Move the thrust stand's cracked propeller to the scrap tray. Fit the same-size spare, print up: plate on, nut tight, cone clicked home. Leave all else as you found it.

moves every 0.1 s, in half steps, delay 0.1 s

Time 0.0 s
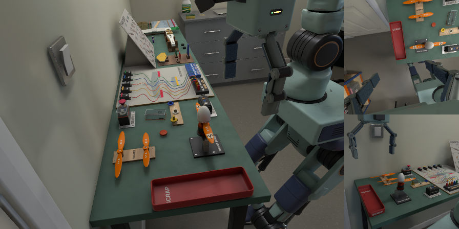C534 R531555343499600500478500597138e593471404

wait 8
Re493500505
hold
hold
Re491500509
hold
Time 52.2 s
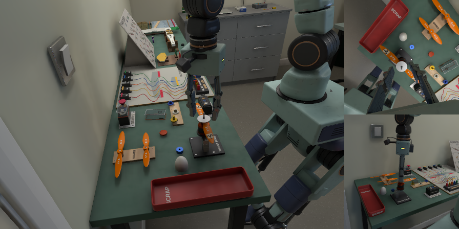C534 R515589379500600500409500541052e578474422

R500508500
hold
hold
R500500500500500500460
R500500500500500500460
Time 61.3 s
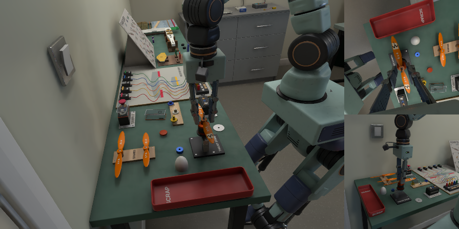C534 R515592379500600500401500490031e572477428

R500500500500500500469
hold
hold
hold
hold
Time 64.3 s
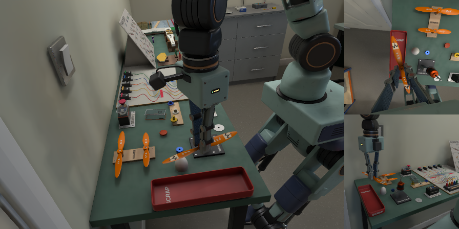C534 R509586342500600500460500592017e558481408

R496548480500536500500e471516483
R497550486500532502500e475516486
R499552492500522502500
R501552494500512500500
R500546498
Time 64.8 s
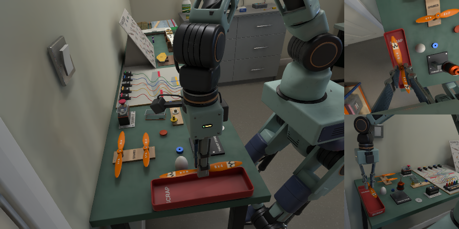C534 R508600338500600501487499599017e550486402

R498536500
R500524500
R500512500
hold
R500502500
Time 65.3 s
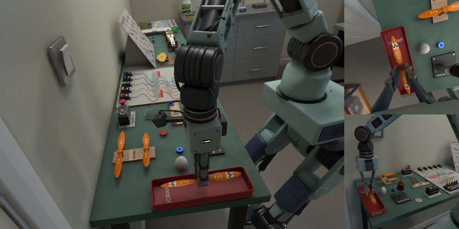C534 R508607338500600501488499599017e546489400

hold
hold
R500506500
R498516502
R498528502
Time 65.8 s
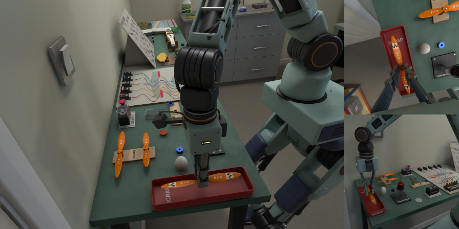C534 R508608338500600501488499599017e546489400

R498536500
R498532500
R500524500498500502500
R500514500
R500508500500500500512
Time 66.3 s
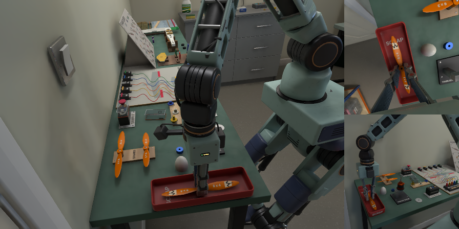C534 R508616338500600500488500599017e543492398

hold
hold
hold
hold
hold
R500490500
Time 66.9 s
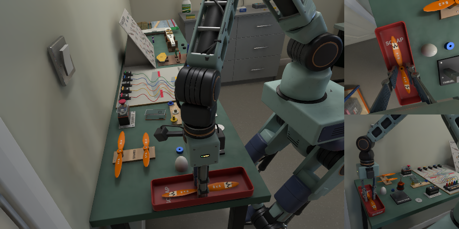C534 R508617338500600500488500599029e542493398

R500478500
R500462502500498500500
R498452502500492500503e516484520
R487450507500482502503
R475456514500472502500
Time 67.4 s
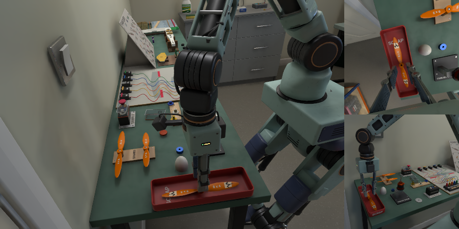C534 R507606339499600500481500598032e546489402

R466466519500466500500
R460476524500464500500
R457484526500462500500
R455490528500462502500
R455494528502462502500
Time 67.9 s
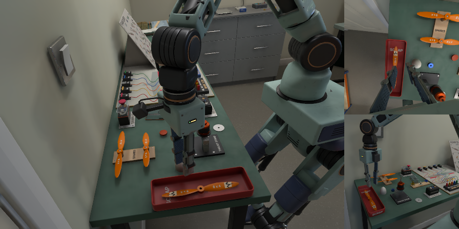C534 R497600344499600500452500588032e545490407

R453494528502462502500
R453496528500462502500e477520528
R453498528500462502500
R453500530502462502500
R455502528502462502500
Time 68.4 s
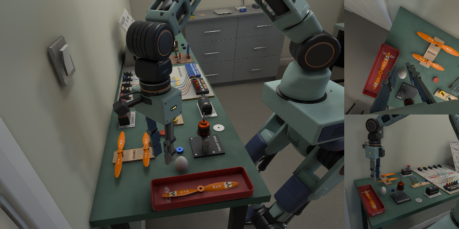C534 R483599353497600500422498562032e538496415

R453502528502462502500
R453502528502464502500
R453502528500462502500
R455502528500462502500
R455502530502464504500
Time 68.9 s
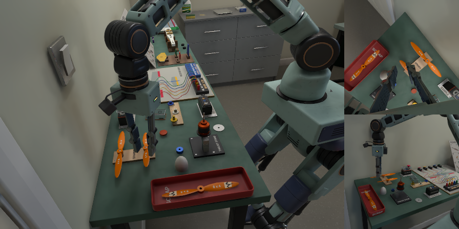C534 R470599361496600499405496530032e532502420

R453504528502462504500
R453506528502462502500e476532518
R453508528502464502500e476534518
R455510528502468502500
R457510526502474502500
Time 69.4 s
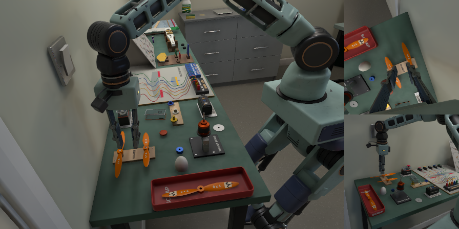C534 R458601369494600499400494497032e527510425

R462514523502486502500
R470518517
R483516508500498502500
R494512503
hold
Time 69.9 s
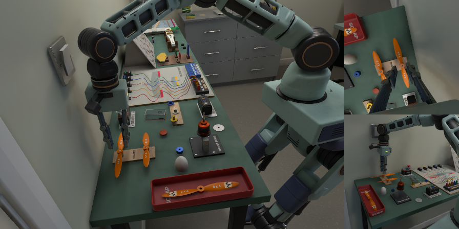C534 R451605372493600499401493489032e524515425

hold
hold
R500508500
R498518502
R498526502
R498526500
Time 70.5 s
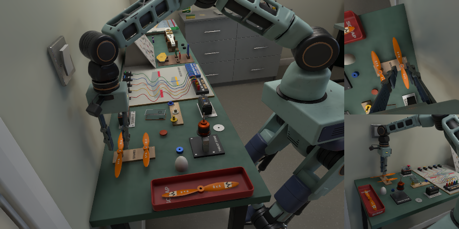C534 R451608373493600499401493490032e523516425

R500520500
R500512500
R500506500
hold
hold
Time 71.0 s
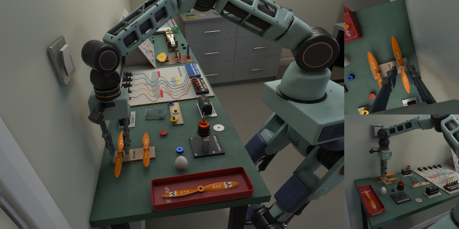C534 R451612373493600499401493489032e522517425

R500500500500500500468
hold
hold
hold
hold
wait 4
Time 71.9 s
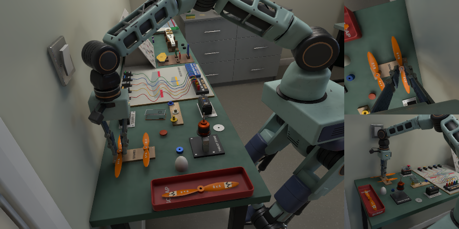C534 R451612373493600499401493489018e522517425

hold
hold
hold
R500488500
R500474500
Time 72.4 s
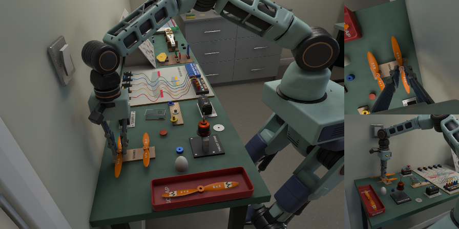C534 R451612373493600499401493489017e522517425

R502454500
R506440501e514480503
R520424502
R538414505500500498500
R562420508
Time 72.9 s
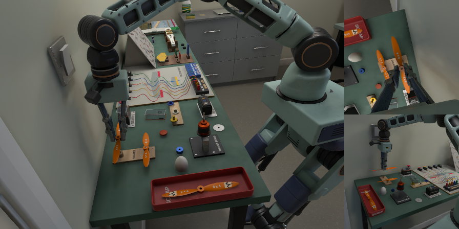C534 R455593373493600499401493490017e529508427

R580436507
R596454509e568436528
R602468509e572442529
R606482510e578442523
R608490510e581446515
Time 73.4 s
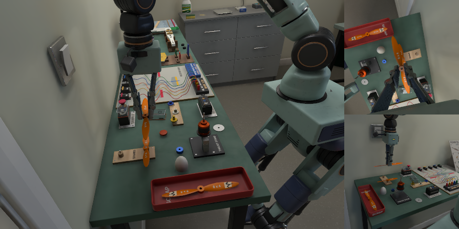C534 R477582376492600499401492489017e544493432

R610496510e585450510
R608500510e588456504
R602504509e585462498
R590506508e577470497
R568504506e556480499
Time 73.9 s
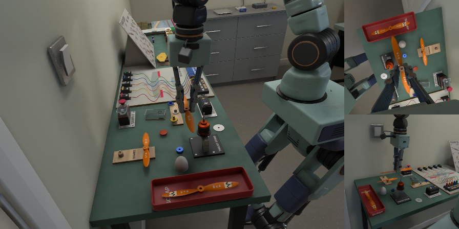C534 R508581378493600500401493489017e573478434

R546502504e536490503
R528502503500500498500e520496506
R516500501
hold
hold
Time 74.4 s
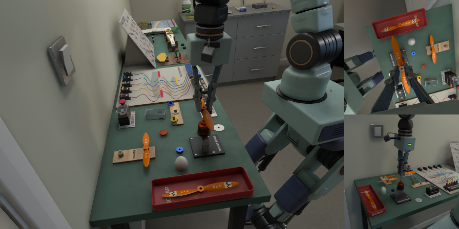C534 R515582379493600500401493489017e579477434

hold
R500508500
R500518500
R500524498
R500526498
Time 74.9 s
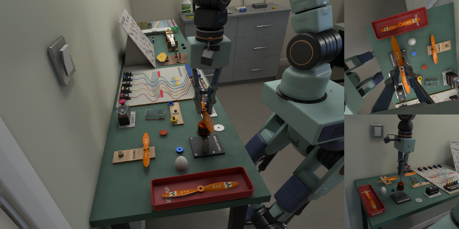C534 R515585379494600500401494490017e577477434

R500528500
R500526500
R500518500
R500510500
hold
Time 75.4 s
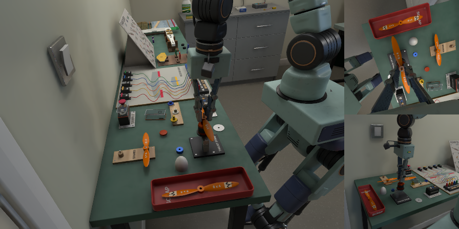C534 R515591379494600500401494489017e574477433

hold
R500500500
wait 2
R500504500
R500508500
R500508500
R500506500500500500514
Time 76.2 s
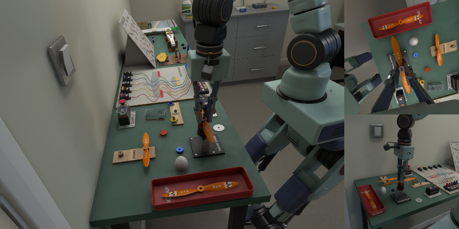C534 R515592379494600499401494489017e574477433

R500504500
hold
hold
hold
hold
R500490500
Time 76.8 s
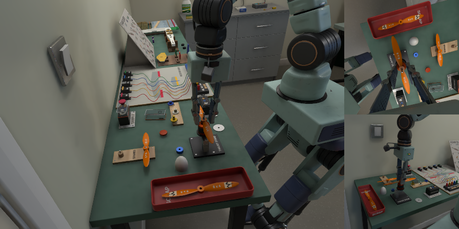C534 R515593379494600499401494489031e573478433

R500476500
R500458502500502500500
R502448502500504500521
R511454513500504498500
R522466528500506498500
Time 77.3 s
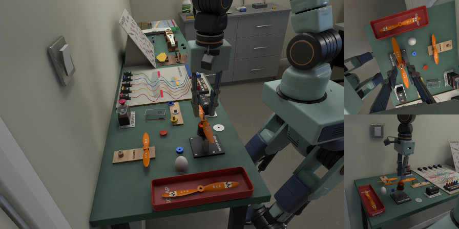C534 R515584379493600500401493491032e578476433

R535484551498510496500
R548502569498512496500
R550528571500516496500
R545550560501518494500
R532574541501516494500
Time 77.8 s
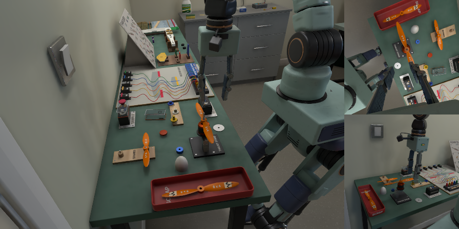C534 R527584395496600499400496503052e591480449

R521590530502514496500
R512592517502512496500
R505582509500510498500
R502562504500508498500
R500542502
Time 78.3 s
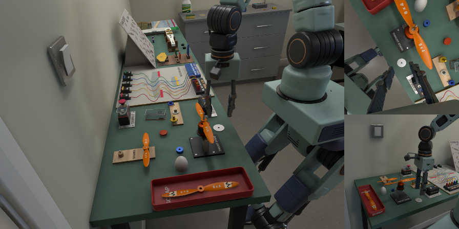C534 R531605401500600500401500514052e584478442

R500526500
R500514500
hold
hold
R500500500
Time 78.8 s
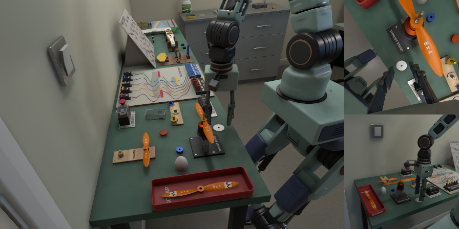C534 R531612401500600500401500515052e578478439

hold
R500502500
R500508500500502500500
R500518500
R500524498
R500524498
R500518500
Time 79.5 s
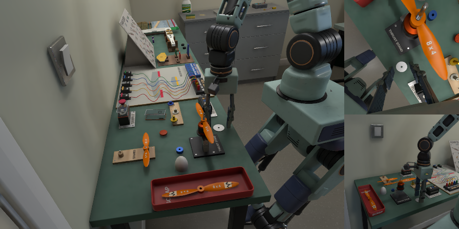C534 R531616401500600500401500516052e573480439

R500512500
hold
R502506500500500500460
R502506500500500500490
R502506500500500498490
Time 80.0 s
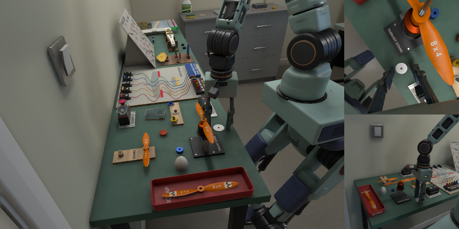C534 R531618401499600500401500516050e572480438

R500506502500500498490
R502506500500500500460
R504506500500500500462
R504506500500500498500
hold
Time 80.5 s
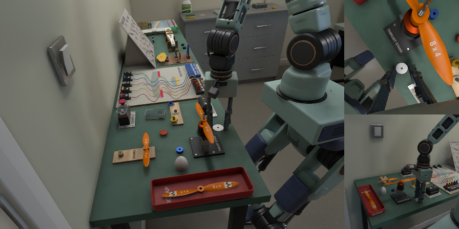C534 R530617401499600500401499516037e572480438

hold
hold
hold
hold
R504496500
R504482500
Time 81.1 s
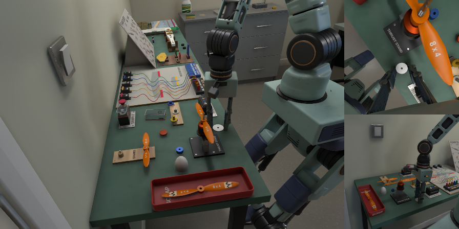C534 R531617401500600500401500516036e572480439

R500458500
R498436498500502500500
R497418494500506500500
R493404489500508498500
R486402481500512498500
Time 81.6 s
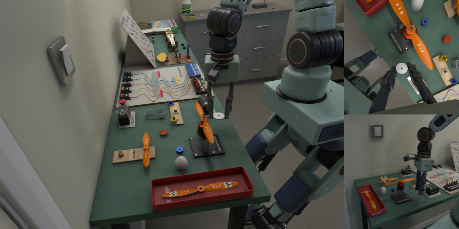C534 R530599399499600501402499520036e588476438

R479408470498516498500
R470426455498518500500
R463448446500518500500
R461474444500516498500
R463496448500514498500e484482394
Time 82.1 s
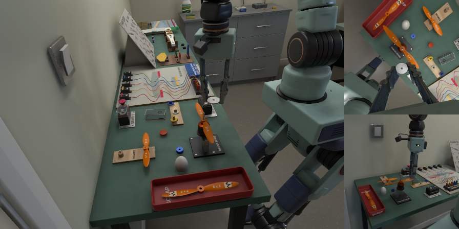C534 R522582388501600500406501535036e588473429

R464500455500510502500e490488407
R471500463500508504500
R480502476
R487504487
R493502493
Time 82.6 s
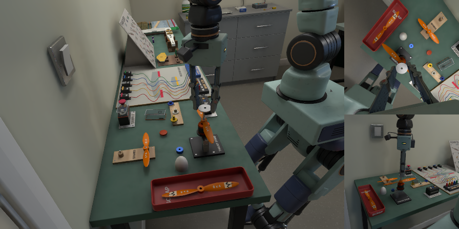C534 R516582380500600500409500541036e584473419

R498502498
hold
hold
R500506498
R500514498
R498522498
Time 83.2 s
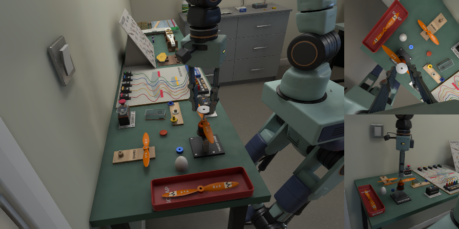C534 R515583379500600500409500541036e582473420

R500526500
R500526500
R500522498
R500516500500502500500
R500510500500502500515
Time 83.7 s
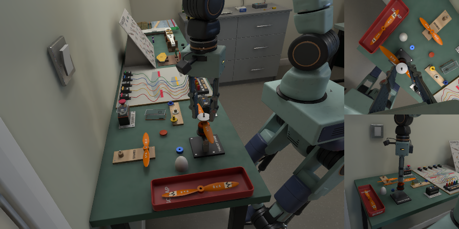C534 R515589379500600500409500541036e576475423

hold
hold
hold
hold
hold
R500490500
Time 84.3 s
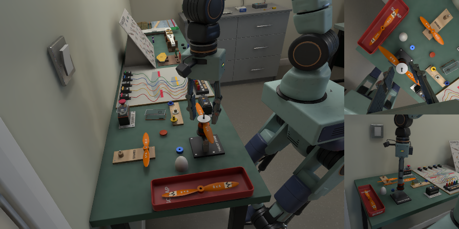C534 R515591379500600500409500541052e575475423

R500480500500498500500
R498464500500494500500
R494456499500486500485
R480460496500476500500
R464472495500468500500
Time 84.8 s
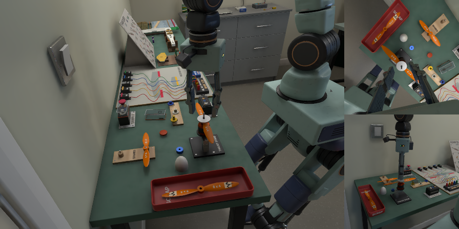C534 R514583379500600500407500536052e580474421

R447490491500462500500
R439510490500462500500
R445538491500462500500
R455562492500462500500
R468582493500462502500e424546523
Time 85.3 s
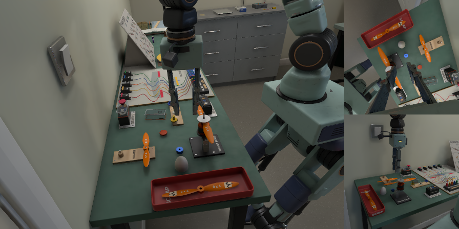C534 R501583376501600500400501503037e563481430

R478592496500464502500
R490586499498462502500
R496574500498462502500
R500554502500468502500
R502536500500476502500
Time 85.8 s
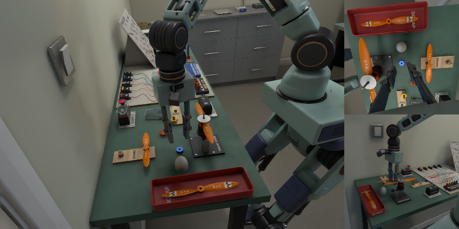C534 R496607375501600500406501465037e543494434

R500522498500486502500
R500512500500496500500
hold
R500502502
hold
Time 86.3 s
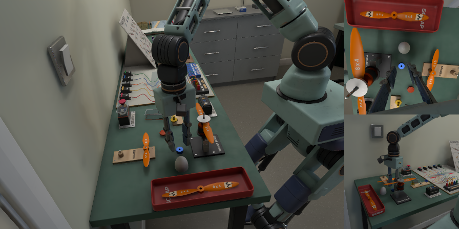C534 R496612375500600500410500457037e542496434

R500500500
R500500500
R500506500
R502516498
R502522498
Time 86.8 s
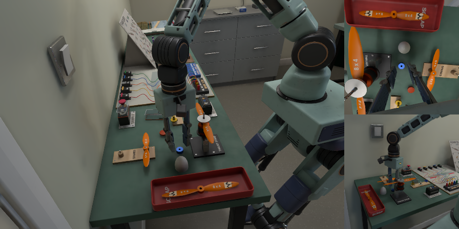C534 R496613375500600500410500457037e541496434

R500522498
R500516500
R500510500
R500504500
hold
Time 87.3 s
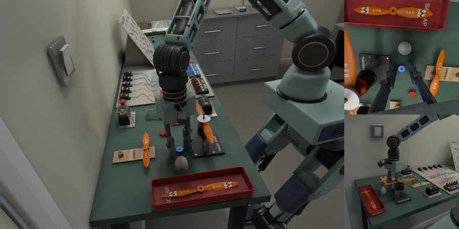C534 R496617375500600500410500457037e539498434

hold
R500500500500500500463
hold
hold
hold
hold
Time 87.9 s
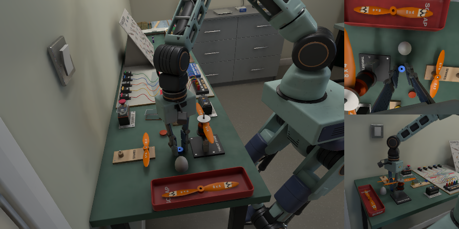C534 R496617375500600500410500457021e539498434

hold
hold
hold
hold
hold
R500490500
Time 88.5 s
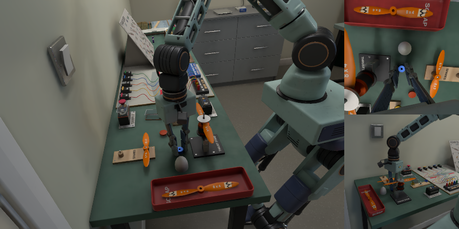C534 R496617375500600500410500457020e539498434

R500478500
R500460500500496500500e517488510
R502446500500490500500e523486514
R502438500500478500500
R504436500500468500500
